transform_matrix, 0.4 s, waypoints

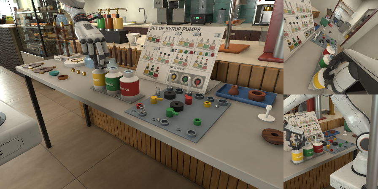R 589 100 119, 0 -1 -100, -28 -96 0, 40, tips 20 36 176, 34 98 178, 9 97 178, -14 60 80, -31 60 72. Base. Camera 19 -576 338, 73 55 -41, 59 -81 -4
matrix: 0.959 -0.283 0.004 0.589 -0.283 -0.959 -0.005 0.100 0.005 0.004 -1.000 0.119; gripper: 0.040; thumb: 0.020 0.036 0.176; index: 0.034 0.098 0.178; middle: 0.009 0.097 0.178; ring: -0.014 0.060 0.080; little: -0.031 0.060 0.072
base: 0.000 0.000 0.000

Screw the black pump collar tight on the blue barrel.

matrix: 0.418 -0.908 0.000 0.590 -0.908 -0.418 -0.006 0.101 0.005 0.002 -1.000 0.120; gripper: 0.025; thumb: 0.025 0.050 0.173; index: 0.033 0.090 0.177; middle: 0.009 0.089 0.175; ring: -0.015 0.061 0.079; little: -0.031 0.059 0.072
